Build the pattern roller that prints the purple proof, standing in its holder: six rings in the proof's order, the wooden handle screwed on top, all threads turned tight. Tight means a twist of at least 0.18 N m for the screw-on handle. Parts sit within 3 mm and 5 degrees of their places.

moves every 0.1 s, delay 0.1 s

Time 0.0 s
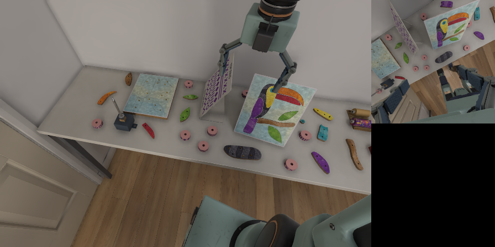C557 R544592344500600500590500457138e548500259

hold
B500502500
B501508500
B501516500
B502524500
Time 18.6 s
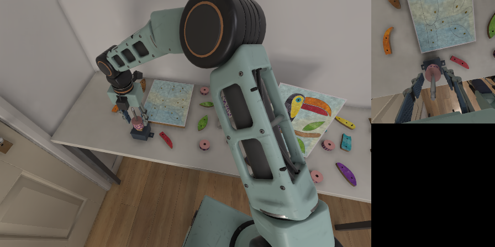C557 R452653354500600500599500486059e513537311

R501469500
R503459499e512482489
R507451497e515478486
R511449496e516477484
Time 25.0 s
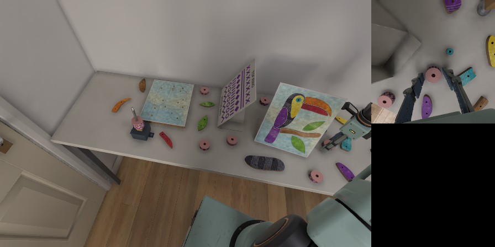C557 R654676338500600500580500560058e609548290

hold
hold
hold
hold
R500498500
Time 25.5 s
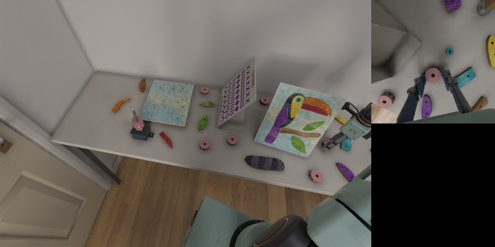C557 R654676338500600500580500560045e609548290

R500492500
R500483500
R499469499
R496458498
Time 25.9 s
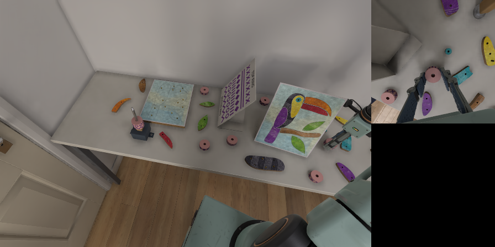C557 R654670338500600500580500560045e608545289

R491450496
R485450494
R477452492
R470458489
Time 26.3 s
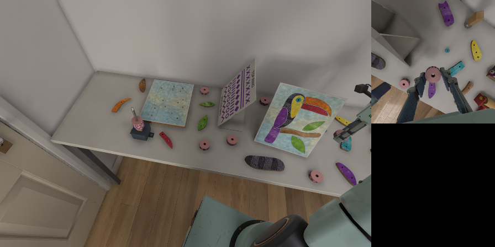C557 R651652336501600500580499560045e600531283

R464463488
R458468487
R454474488
R451478489
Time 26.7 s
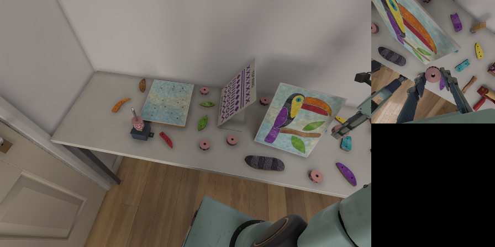C557 R635635331501600501580499560045e587516275

R450482489499502501500
R449485490499504501500
R448487492499505501500
R448489493500506501500
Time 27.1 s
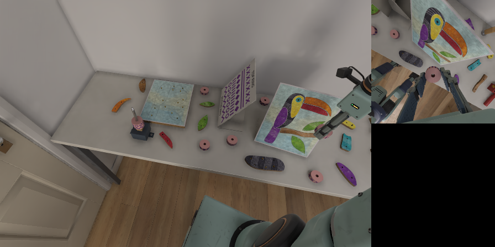C557 R611626326501600500582499557045e571506267

R447490494500507501500
R446491495499507501500
R447493497499507501500
R445495498500507501500
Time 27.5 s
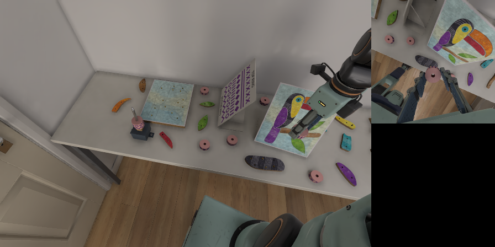C557 R587621323501600500588499548045e557501260

R446496498500507501500
R446496499500507501500
R447496501500507501500
R446497503500507501500
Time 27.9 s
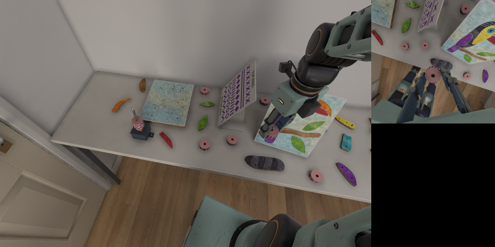C557 R564619323501600500593499538045e547499254

R445499504500506501500
R445499505500506501500
R446499506500507501500
R447499508500507502500
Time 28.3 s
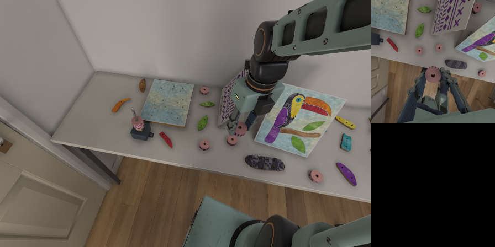C557 R540619325501600500596499528045e543498252

R447500509500507502500
R447501510500507501500
R446502512500507501500
R447502513500507501500
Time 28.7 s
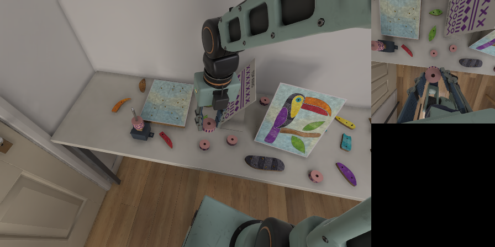C557 R519619328501600500598499519045e543499260

R448501514500507501500
R448502515501507501500
R448503517501507501500
R449503517500507501500
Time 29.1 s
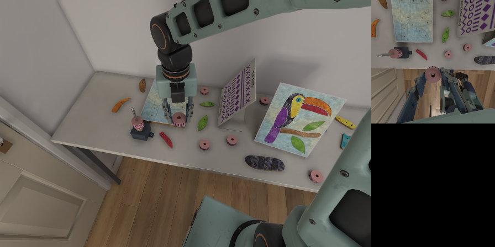C557 R493620335501600500600499507045e541504275

R450503519500507501500
R450504521501506501500
R450506523501506501500e475524533
R453506523501507501500e474526530
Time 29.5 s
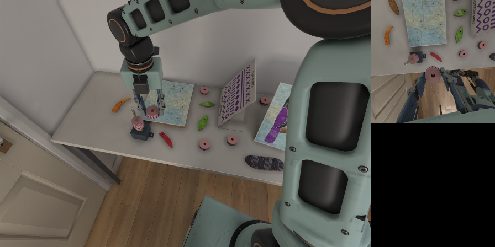C557 R471621344500600499600500498045e532512290

R459506522501507501500
R467506519501507501500
R477506514501505501500
R486506510500503501500
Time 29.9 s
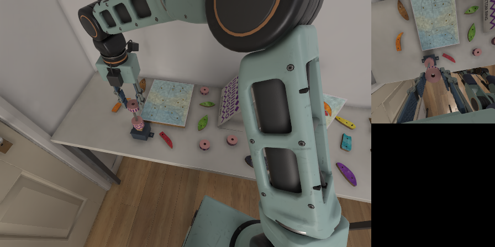C557 R454624352500600500599500487045e520523301

R494504505
hold
R501500500501500500500
hold
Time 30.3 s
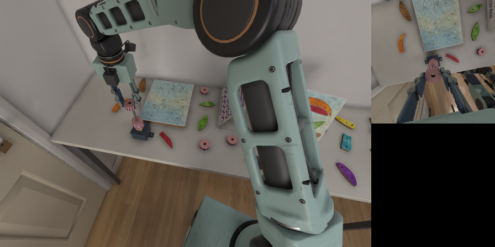C557 R452626354500600500599500485045e517526304

hold
R500504500
R500508500
R500510500
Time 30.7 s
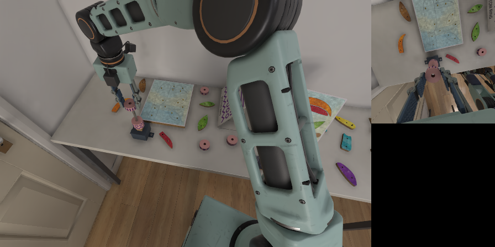C557 R452626355500600500599500485045e517526304

R500511500
R500512500
R500515500
R500522500
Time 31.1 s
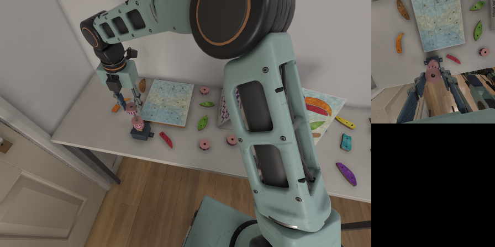C557 R452632355500600500599500485045e516528305

R500528500
R500530500
R500526500
R500520500
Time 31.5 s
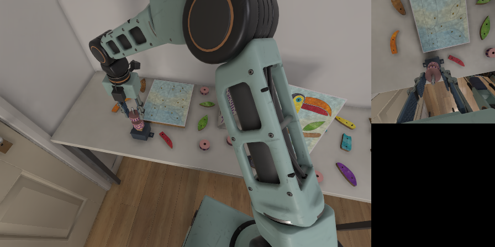C557 R452643354500600500599500486045e514532308

R500512500
R500505499
hold
hold
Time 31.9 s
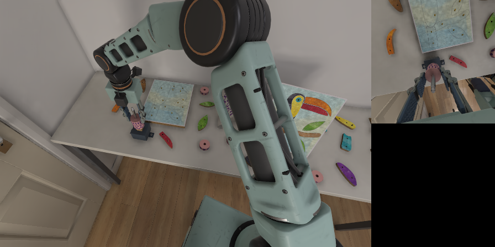C557 R452649354500600500599500485045e513534309

hold
R500500500500500500514
hold
hold
hold
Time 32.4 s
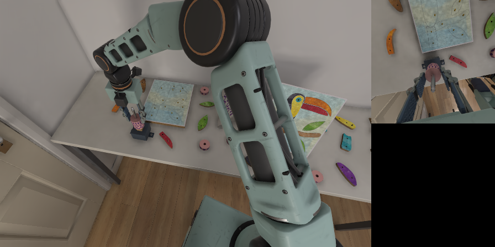C557 R452649354500600500599500485052e513534309

hold
hold
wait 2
R500493500500500500511
R500484500
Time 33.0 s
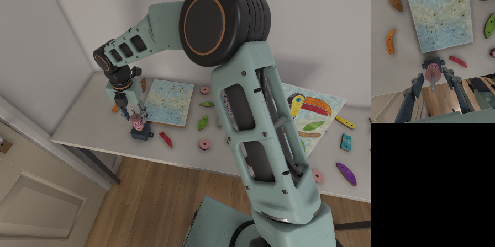C557 R452649354500600500599500485059e513534309

R501470500
R503459499e512484491
R509452498
R517453497
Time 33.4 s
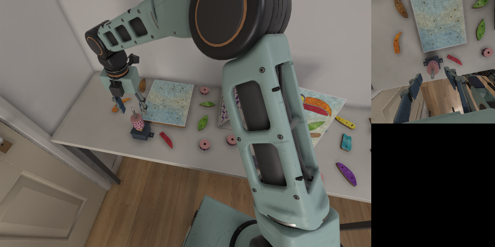C557 R452636354500600501599500486070e516529306

R527462494
R537473491
R546489490
R550504489
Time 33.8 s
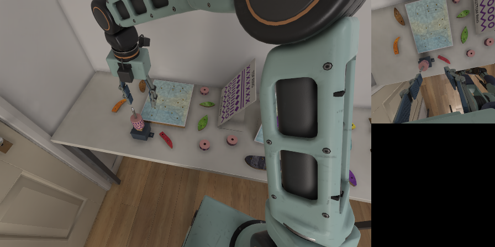C557 R466619351499600501599501485070e526518297

R549515489
R547522490
R545527490
R543529491
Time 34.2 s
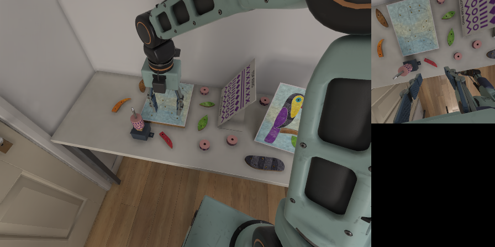C557 R487626346499600501599501485070e536511290

R541532491
R540536491
R536537492
R534540493
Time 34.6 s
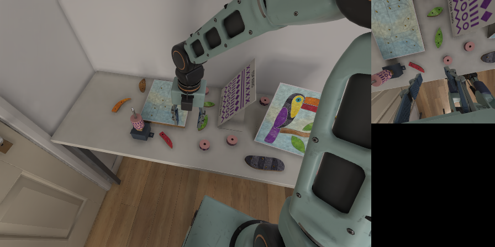C557 R505641342500600500599500485070e542510289

R531542493e510513519
R528543493
R521540495
R514535497
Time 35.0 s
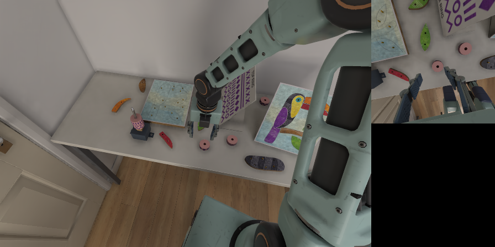C557 R518659339500600500599500485070e546516297

R507526499
R503518499
R501508500
hold
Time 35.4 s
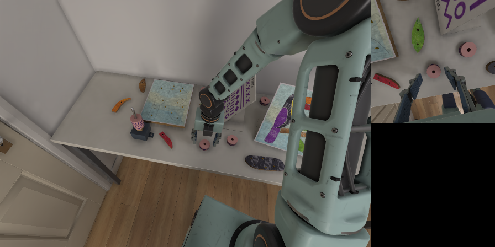C557 R521670338500600500599500485070e545522304

hold
R500500500
R500501500500500500488
R500505500
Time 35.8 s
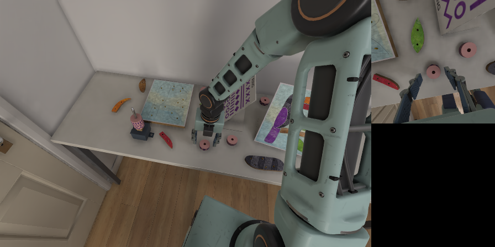C557 R521670339500600500599500485070e545522305

R500510500
R500512500
R500512500
hold
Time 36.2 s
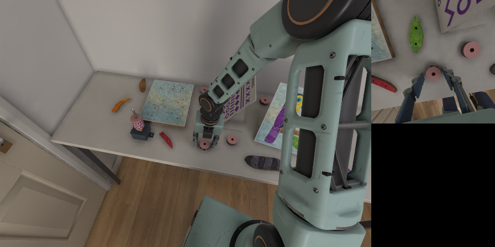C557 R521674339500600500599500485058e543524307

R500502500
hold
R500500500500500500481
hold
hold
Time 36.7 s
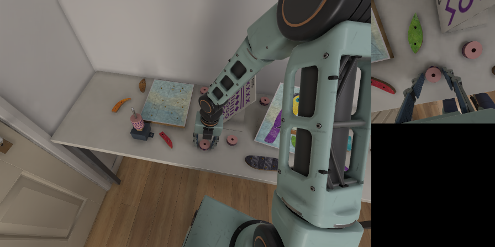C557 R521675339500600500599500485058e543526308

hold
hold
hold
R499496500
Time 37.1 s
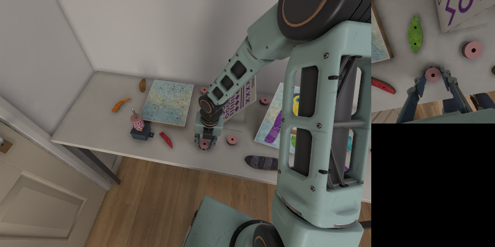C557 R521675339500600500599500485045e543526308

R498489500
R493479502
R484468504
R475462505
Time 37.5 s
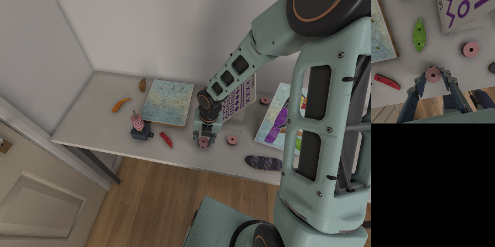C557 R519669339500600500599500485045e543523305

R469461506
R464461508
R463463508e493492490
R461464509e492495492
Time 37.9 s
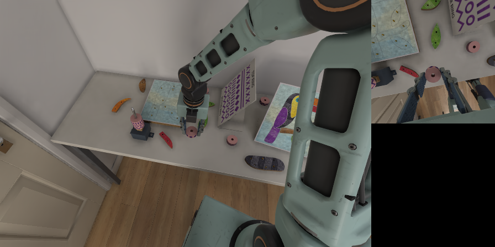C557 R505651343500600500599500485045e541516297

R461466509e489497495
R459466509e487499497
R458468509
R457470509
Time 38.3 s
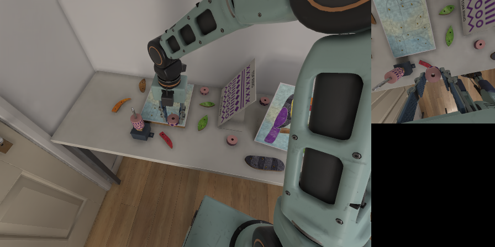C557 R487636346500600500599500485045e536514294

R456473510
R454475510
R452478510
R455487510
